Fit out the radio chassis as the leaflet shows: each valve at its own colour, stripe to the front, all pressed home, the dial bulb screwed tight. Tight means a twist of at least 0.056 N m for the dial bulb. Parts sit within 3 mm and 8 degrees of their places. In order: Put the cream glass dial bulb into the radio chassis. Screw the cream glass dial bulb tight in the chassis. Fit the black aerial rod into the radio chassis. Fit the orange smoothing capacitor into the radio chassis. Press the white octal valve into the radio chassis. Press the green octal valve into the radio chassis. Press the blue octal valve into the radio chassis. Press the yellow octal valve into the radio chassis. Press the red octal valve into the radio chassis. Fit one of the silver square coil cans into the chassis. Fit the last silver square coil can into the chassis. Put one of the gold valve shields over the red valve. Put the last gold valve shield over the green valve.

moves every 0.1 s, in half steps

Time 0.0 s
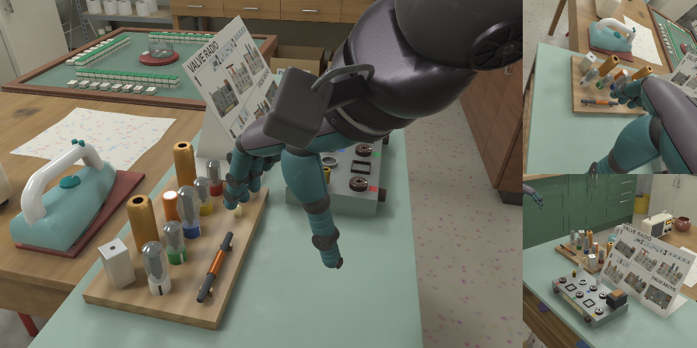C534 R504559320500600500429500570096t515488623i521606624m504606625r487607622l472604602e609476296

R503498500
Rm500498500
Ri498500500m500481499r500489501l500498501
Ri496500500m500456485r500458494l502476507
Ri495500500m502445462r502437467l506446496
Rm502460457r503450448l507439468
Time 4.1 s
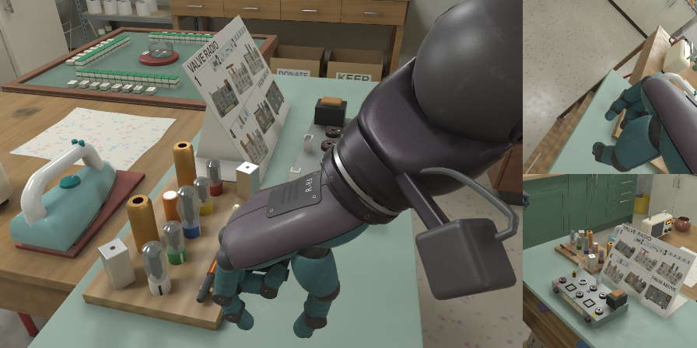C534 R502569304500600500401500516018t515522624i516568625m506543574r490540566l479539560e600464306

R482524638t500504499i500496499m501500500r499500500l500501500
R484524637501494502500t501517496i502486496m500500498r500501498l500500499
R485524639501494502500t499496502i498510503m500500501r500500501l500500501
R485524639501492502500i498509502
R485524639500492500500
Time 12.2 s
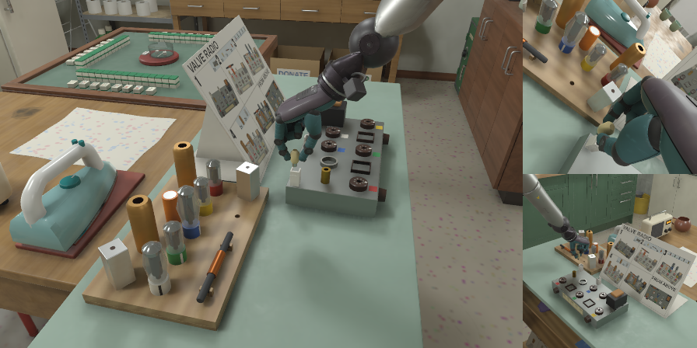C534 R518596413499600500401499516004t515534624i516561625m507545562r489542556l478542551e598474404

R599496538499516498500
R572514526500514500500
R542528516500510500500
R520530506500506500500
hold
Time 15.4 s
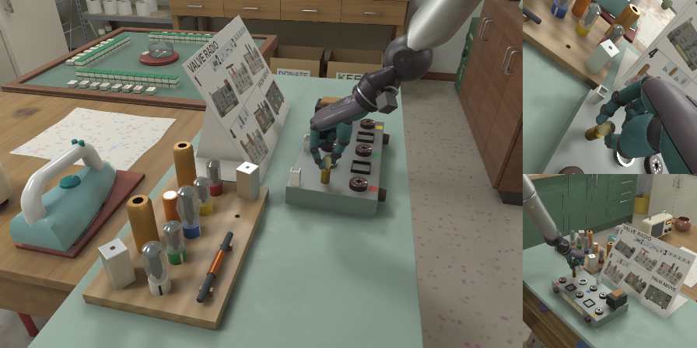C534 R532605419500600500403500525000t505539624i526556625m507545568r490541561l478541555e603476409

Rt510507498i496492497
Rt510508498i495492497
Rt511509497i495492496l501500501
Rt511510496i495491495
Ri496490495
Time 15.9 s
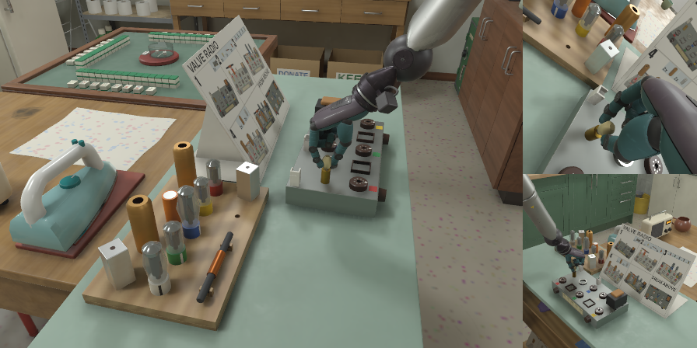C534 R532605419500600500403500525001t510536624i521560625m506545569r490541562l478541556e603476409

Rt509512496i496489496
Rt508512495
Rt503500499i498500500m500500501
Rt502497500i500502500
Rt501495500i500504500
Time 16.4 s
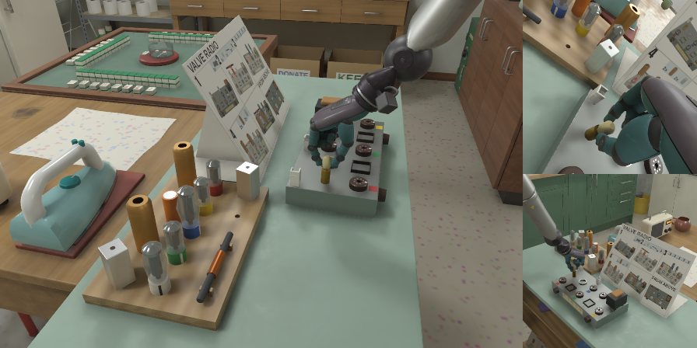C534 R532605419500600500403500525005t516533624i515563625m507545569r490541562l479541556e603476409

Rt499496500i501503500
Rt493499500i506501500
Rt488503500i510498500r500500501
Rt487506500i511494500
Rt492507499i507493499
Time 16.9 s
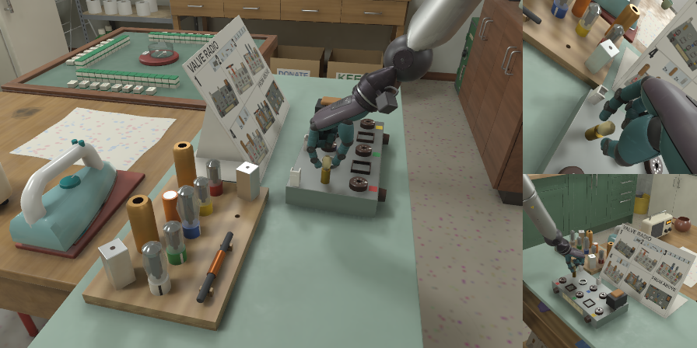C534 R532605419500600500403500525008t507531624i524564625m507545570r490541562l479541556e603476409

Rt501509499i501492498
Rt508511498i496489497
Rt510512498i494488497
Rt510507499i495492498
hold
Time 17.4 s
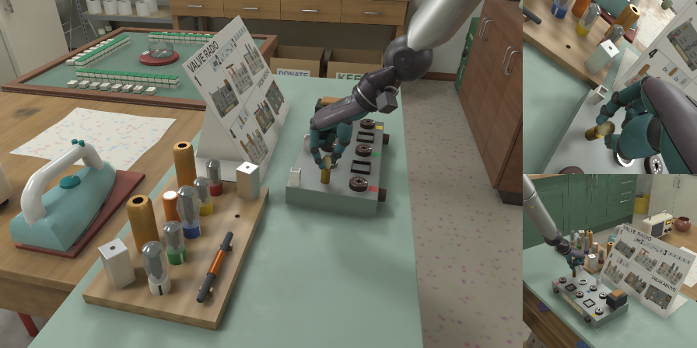C534 R532605419500600500403500525000t505539624i525556625m507545570r490541563l479541556e603476409

Rt511507498i496493496
Rt511508497i496492496
Ri495491496
Rt510510496i495490496
Rt510512496
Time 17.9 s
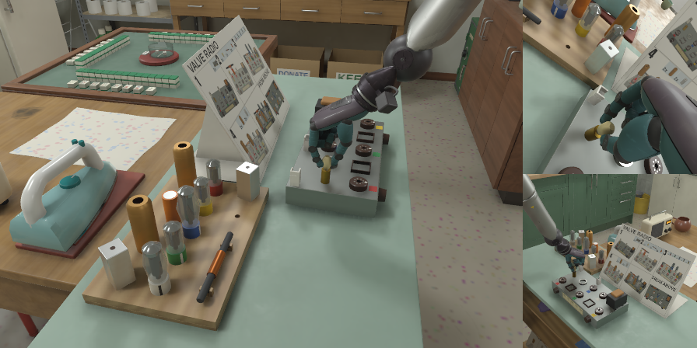C534 R532605419500600500403499525002t511535624i520560625m507545570r490541563l479541556e603476409

Ri498489496
Rt507513495
Rt502499500i498501500
Rt502496500i499504500
Rt501495500i499504500
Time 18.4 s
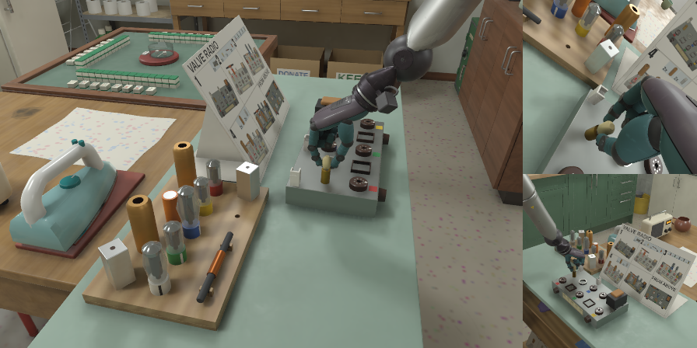C534 R532605419500600500403500525006t516533624i516563625m507545570r490541563l479541556e603476409

Rt496497499i503503499
Rt490501500i509499500
Rt487505500i512496500
Rt489507500i510494500
Rt497508499i503493499
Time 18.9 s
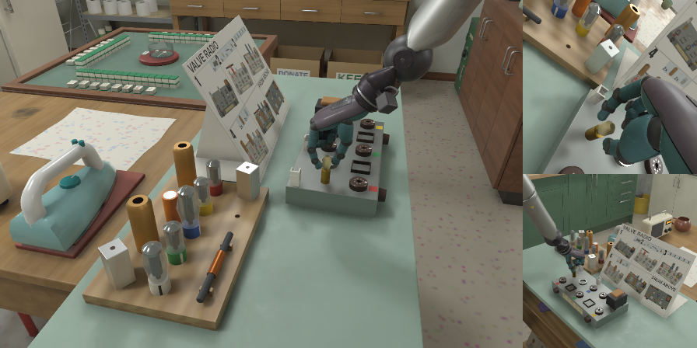C534 R532605419500600500403500525004t503534624i528561625m507545570r490541563l479541556e603476409

Rt505510499i497490498
Rt510512498i494488497
Rt511507499i495492497
hold
Rt510507498i496492497
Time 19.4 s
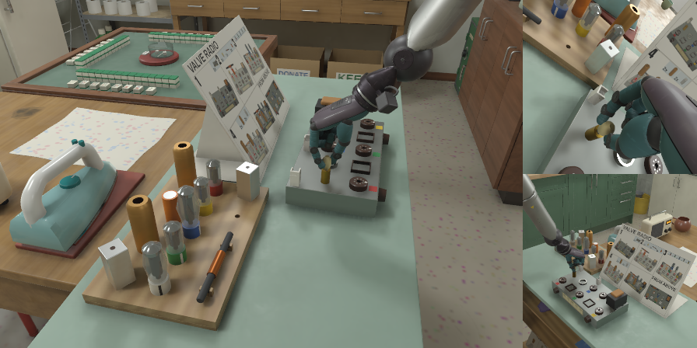C534 R532605419500600500403500525000t506538624i525557625m507545570r490541563l479541556e603476409

Rt510508497i496492496
Rt510509497i495491496
Rt510510496i495490496
Rt510511496
Ri497489496
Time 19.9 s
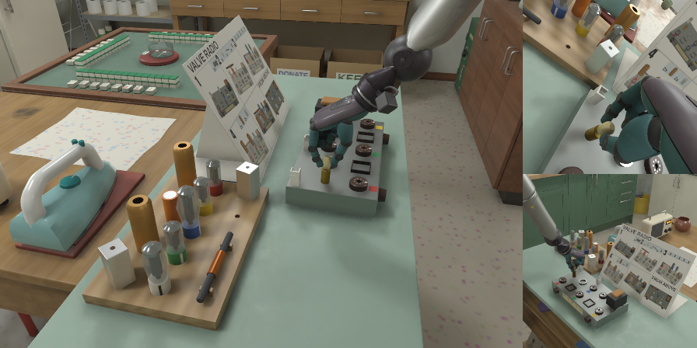C534 R532605419500600500403500525002t511535624i520560625m507545570r490541563l479541556e603476409

Rt508513496
Rt504500500i498501500
Rt502497500i499503500
Rt501495499i499504499
Rt498496499i502503499
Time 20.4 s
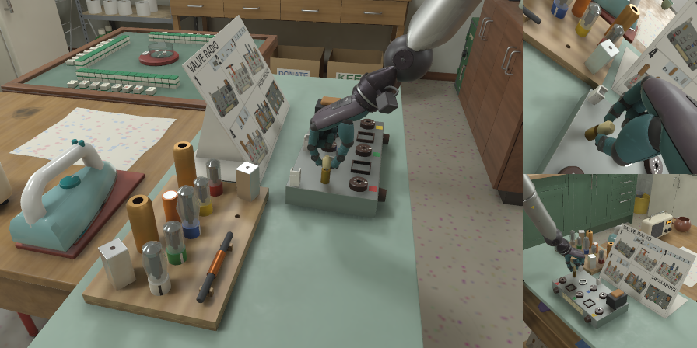C534 R532605419500600500403500525007t516532624i515564625m507545570r490541563l479541556e603476409

Rt492499500i507501500
Rt488504500i511497500
Rt488507500i511494500
Rt494508500i506493500
Rt502509499i499491499
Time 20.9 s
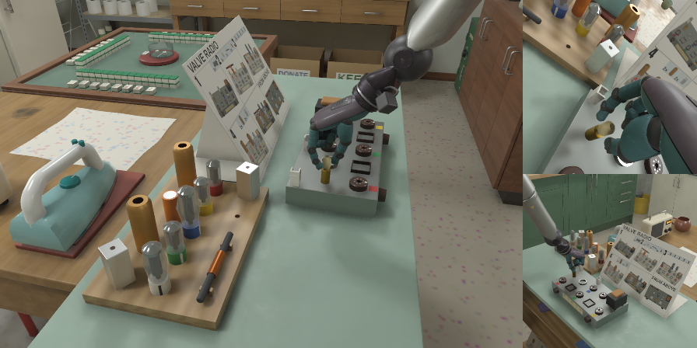C534 R532605419500600500403500525002t502536624i529560625m507545570r490541563l479541556e603476409

Rt509511498i495489497
Rt510511498i494489497
Rt510506499i496492497
Rt510506499i496492497
Rt510507498
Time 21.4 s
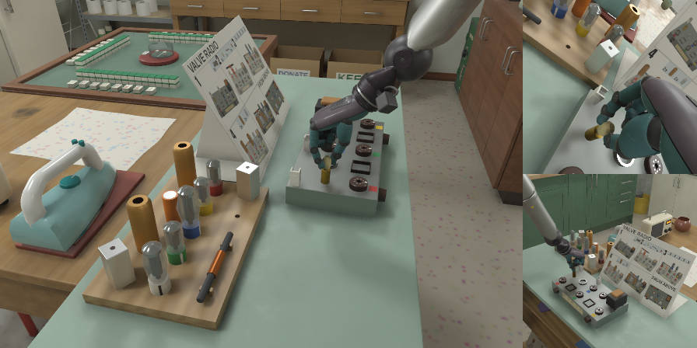C534 R532605419500600500403500525000t506538624i525557625m507545570r490541563l479541556e603476409

Rt510508497i495492496
Rt511509496i495491496
Rt510510496i495490496
Rt510512496
Ri498488496
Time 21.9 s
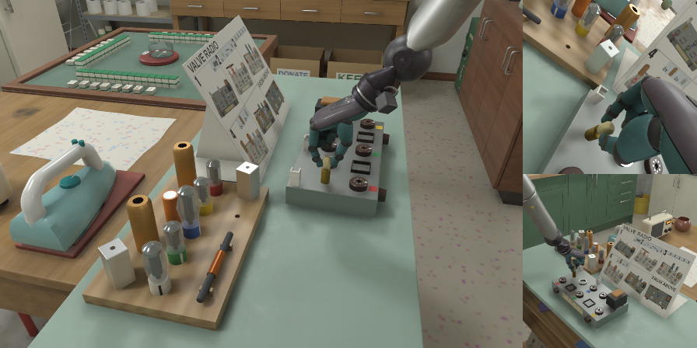C534 R532605419500600500403499525003t513535624i518560625m507545570r490541563l479541556e603476409

Rt507513495
Rt503498499i498502499
Rt502495499i499505499
Rt500496500
Rt495498500i505502500
